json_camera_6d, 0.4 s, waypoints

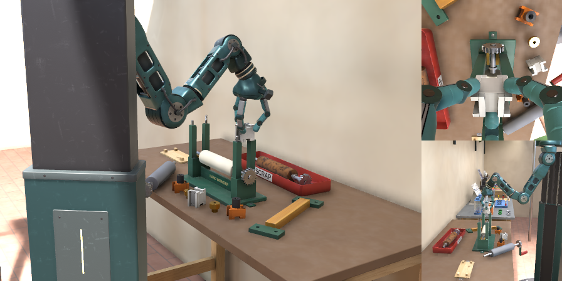R 108 -41 1588, -5 94 32, -100 -4 -3, 40, tips 0 -25 153, 22 13 153, -29 17 155. Base. Camera 574, 1 -97 -24
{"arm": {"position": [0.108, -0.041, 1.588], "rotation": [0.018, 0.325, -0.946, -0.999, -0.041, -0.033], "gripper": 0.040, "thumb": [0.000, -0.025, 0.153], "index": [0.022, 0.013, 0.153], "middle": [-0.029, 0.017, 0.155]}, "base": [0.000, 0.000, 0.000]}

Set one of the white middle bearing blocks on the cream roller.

{"arm": {"position": [0.108, 0.008, 1.600], "rotation": [0.018, 0.326, -0.945, -0.999, -0.040, -0.032], "gripper": 0.026, "thumb": [0.000, -0.023, 0.152], "index": [0.020, 0.011, 0.152], "middle": [-0.018, 0.011, 0.152]}, "base": [0.000, 0.000, 0.000]}
